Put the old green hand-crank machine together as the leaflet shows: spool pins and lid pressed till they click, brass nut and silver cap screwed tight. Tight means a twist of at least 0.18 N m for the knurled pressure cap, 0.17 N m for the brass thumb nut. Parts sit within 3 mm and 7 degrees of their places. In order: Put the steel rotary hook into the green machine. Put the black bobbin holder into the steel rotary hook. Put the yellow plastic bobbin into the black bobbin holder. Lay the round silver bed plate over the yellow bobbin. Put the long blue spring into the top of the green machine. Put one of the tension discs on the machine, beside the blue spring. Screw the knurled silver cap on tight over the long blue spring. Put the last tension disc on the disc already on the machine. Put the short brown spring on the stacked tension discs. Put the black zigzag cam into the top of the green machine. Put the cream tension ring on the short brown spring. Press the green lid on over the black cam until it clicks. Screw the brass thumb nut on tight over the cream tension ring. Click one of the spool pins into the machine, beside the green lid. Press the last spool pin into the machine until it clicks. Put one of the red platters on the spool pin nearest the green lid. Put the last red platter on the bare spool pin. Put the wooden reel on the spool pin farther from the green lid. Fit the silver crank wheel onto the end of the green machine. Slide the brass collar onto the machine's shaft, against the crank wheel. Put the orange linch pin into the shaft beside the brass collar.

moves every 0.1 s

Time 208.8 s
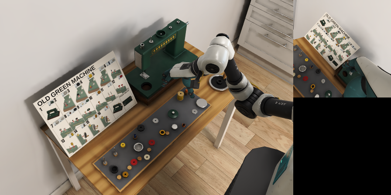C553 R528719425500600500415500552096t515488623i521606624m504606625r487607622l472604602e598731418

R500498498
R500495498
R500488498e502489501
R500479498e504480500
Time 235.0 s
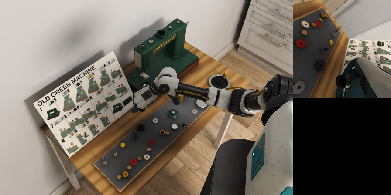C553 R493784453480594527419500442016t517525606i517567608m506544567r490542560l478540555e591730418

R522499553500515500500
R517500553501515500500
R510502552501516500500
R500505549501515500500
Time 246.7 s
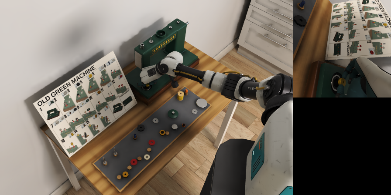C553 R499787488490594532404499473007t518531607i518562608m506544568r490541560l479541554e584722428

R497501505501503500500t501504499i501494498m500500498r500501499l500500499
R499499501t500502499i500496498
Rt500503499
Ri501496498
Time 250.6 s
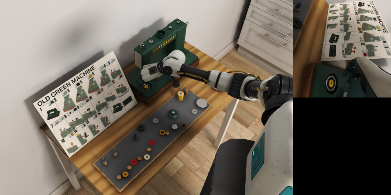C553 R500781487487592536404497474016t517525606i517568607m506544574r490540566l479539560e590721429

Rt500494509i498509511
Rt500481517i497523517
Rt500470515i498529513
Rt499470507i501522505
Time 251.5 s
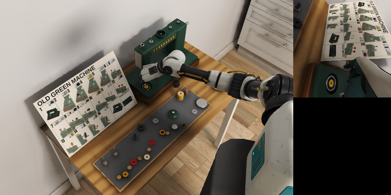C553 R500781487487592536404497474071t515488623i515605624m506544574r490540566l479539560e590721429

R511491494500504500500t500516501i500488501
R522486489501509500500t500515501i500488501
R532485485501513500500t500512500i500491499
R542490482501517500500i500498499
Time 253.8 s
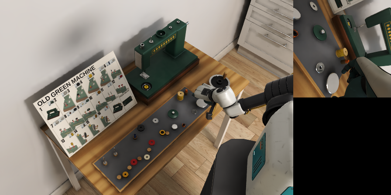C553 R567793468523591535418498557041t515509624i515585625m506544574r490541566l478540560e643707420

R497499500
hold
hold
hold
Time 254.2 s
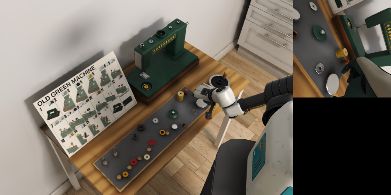C553 R567793469523591535418498557041t515509624i515585625m506544574r490541566l478540560e642708420

R499502499
R499506499
R500510499
R499511499
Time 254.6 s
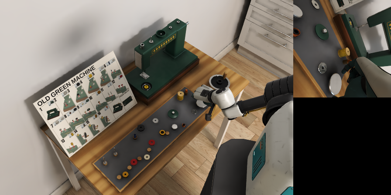C553 R567796468523591536418498557041t515509624i515585625m506544574r490541566l478540560e642710418

R499510499
R498506499
hold
R499500499
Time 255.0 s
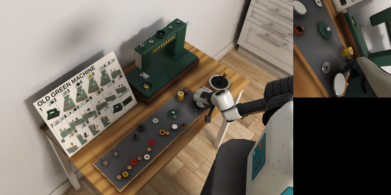C553 R567799468523591536418498557041t515509624i515585625m506544574r490541566l478540560e641714415

hold
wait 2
R499499500t500507500i500495500
hold
Ri500495500
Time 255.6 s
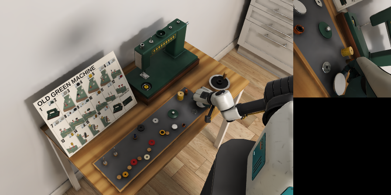C553 R567799468523591535418498557033t515514624i515581625m506544574r490541566l478540560e641714415

Rt500503500i500495500
Rt499500500i500498500
Rt500505500i500495500m500500498r500500498l501500499
Rt500507499i500494499m500500497r500500497l501500497
Rt501508499i500493499m500500497
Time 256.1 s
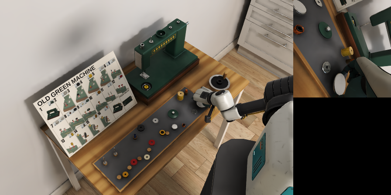C553 R567799468523591535418498557032t515515624i515579625m506544572r490541564l479540558e641714415

Rt501508499i501492499m500500497r500500497l500500497
Rm500500497r500500497
R499495499m500500497l500500498
R499490499m500500497r500500497l500501498
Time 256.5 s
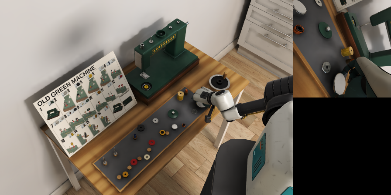C553 R567799468523591535418498557031t515515624i516579625m506544569r490540561l479540556e641714415

R499482500
R499476500m500500497r499501498l500501498
R495473500500499500500
R489474501500497500500
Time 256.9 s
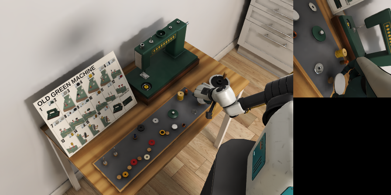C553 R567792469522591536418498557031t516515624i516579625m506544566r490541559l478541553e643705423

R475479504500493500500m500501499r500501499l500500499
R462485507500490500500
R451490509500487500500
R446492510501485500500
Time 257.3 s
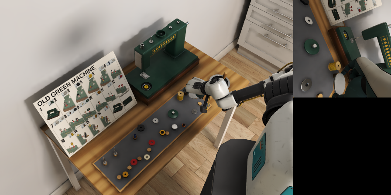C553 R553785472518591538411498545032t516515624i516579625m506545564r490542558l478541552e637705427

R443493511501483500500
R442493511500483500500
R442493511500483500500
R443493512501483500500
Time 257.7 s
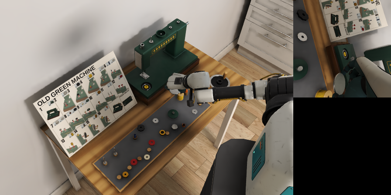C553 R533783476510591541404498527032t516515624i516579625m506545564r490542558l478541552e622719424

R444495513501483500500
R446497514500484500500
R450501516500484500500
R457504517501486500500
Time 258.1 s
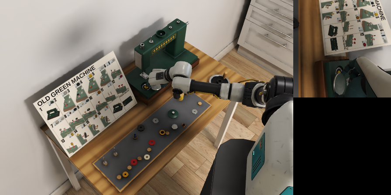C553 R508783483499591541400499502032t516515624i516579625m506545564r490542558l478541552e600726423

R469505513501490500500
R482504508501493501500
R493501503
hold
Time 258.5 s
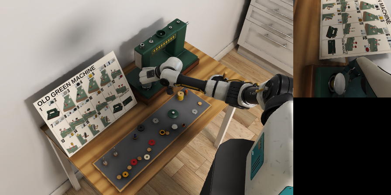C553 R499785488494591542400498491032t516515624i516579625m506545564r490542558l478541552e587726423

R501498498500500500500
hold
hold
hold
hold
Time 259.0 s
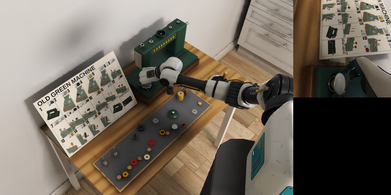C553 R499785488494591542400498491032t516515624i516579625m506545564r490542558l478541552e587726423

R502497499
hold
hold
hold
R500500498501500500500
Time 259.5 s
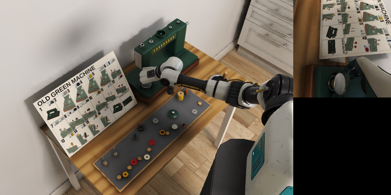C553 R499785488494591542400498491032t516515624i516579625m506545564r490542557l478541552e588726423

R500502498502500499500
R500504498
R499502499502501499500
hold
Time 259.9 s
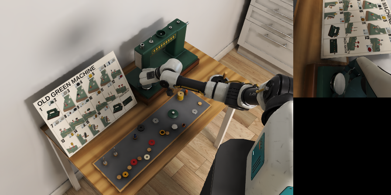C553 R499787488496590544400499491032t515515624i516579625m506545564r490542558l478541552e587727422

R500499498
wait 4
R500499499
hold
hold
Rt501504500i500496500
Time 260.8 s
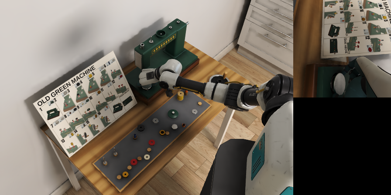C553 R499787487496590544400500492032t515515624i516579625m506545564r490542558l478541552e586728422

Rt501500500i500500501
Rt500498500i500502500
R501498498t500496500i500504500
R501494496499500500500t500495500i500505500
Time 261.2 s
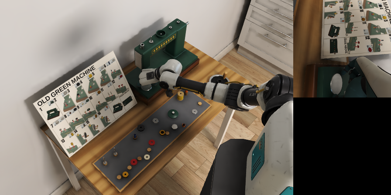C553 R499787487496590544400500492036t515512624i515582626m506545564r490542558l478541552e587728422

R502489493
R506480484497501500500i500501500m500499503r500500502l500500502
R509475473494502500500m500500506r500497503
R507475462491503500500m500499507r500499506l501498505
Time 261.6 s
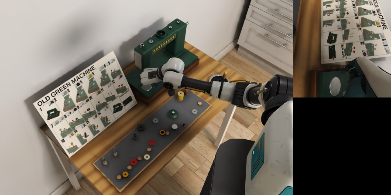C553 R501779479496592539400499493040t515509624i515584626m506544569r490540560l478541554e594727423

R502482454490504500500m500500506
R494492449489504500500l500500503
R486501447489504500500m500500502r500500502l500500502
R482506446489504499500r500500502
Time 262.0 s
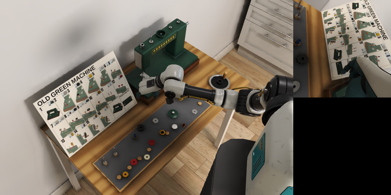C553 R499777461498596527400498499040t515509624i515584626m506544573r490541564l478540558e597731417

R481507446489504499500m500500501
R481507445489504500500r500500501l501500501
R482508445489504500500
R482508447490504500500
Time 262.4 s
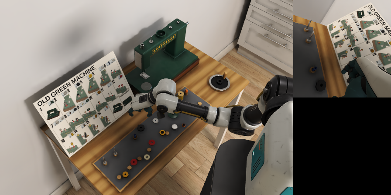C553 R491781439499599512400499505040t515509624i515584626m506544574r490540566l479539559e589739402

R483509452491503500500
R487513461492502499500
R491514473495502500500
R496513486497501500500
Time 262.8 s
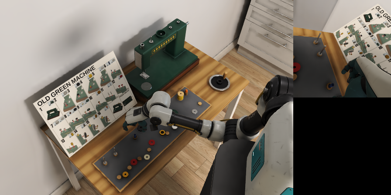C553 R485787422500600501400500509040t515509624i515584626m506544574r490540566l479539559e582742389

R499510495
R500505499
R500501499
hold
hold
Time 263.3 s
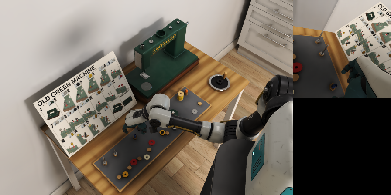C553 R485789422500600500400500509040t515509624i515584626m506544574r490540566l479539559e582742388

R501502499t500512500i500489500
R501505499
R502509499t500511500i500489500
R501511499t500509500i500487500
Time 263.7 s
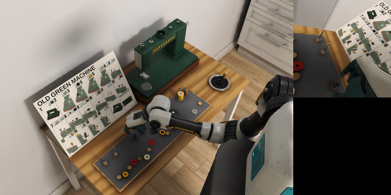C553 R486792422500600500400500509022t515521624i515572626m506544574r490540566l479539559e582742388

R501510499t500509500i500494500
R500506499t500508500i500493499
Rt501509497i502486496m500500499r500500499l500500499
R500500500t500503500i500497500m499500500r500499500l500500501
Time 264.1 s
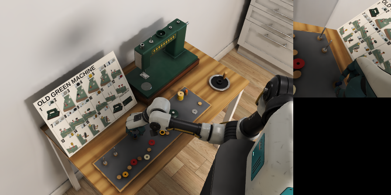C553 R486795421500600500400500509004t516532623i516558624m506544574r490540565l479539559e582742387

Rt501513496i502488496m500500499r500500499l500500499
Rt499498501i499505501m500500501r500500501l500500501
R500498499
Rt499494502i498507502
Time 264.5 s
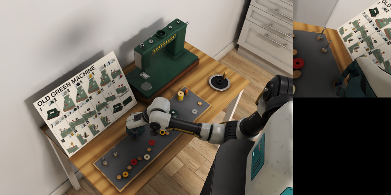C553 R486795422500600500400500509006t515532624i516562625m506544574r490540566l479539560e582742387

Rt500498501i499503501
R500498499
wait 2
Rt500506500i500495500
R500499499
Rt500506500i501495500
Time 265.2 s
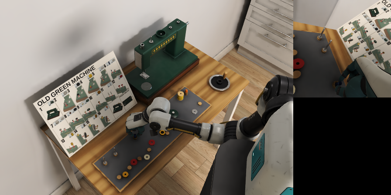C553 R486795422500600500400500509004t515533625i515561626m506544575r490540566l479539560e582742387

Rt500505500i501495500
Rt500505500
R500499499t500504498i500496498m500500499r500500499l500500499
Rt501508497i501492497m500500497r500500497l500500497
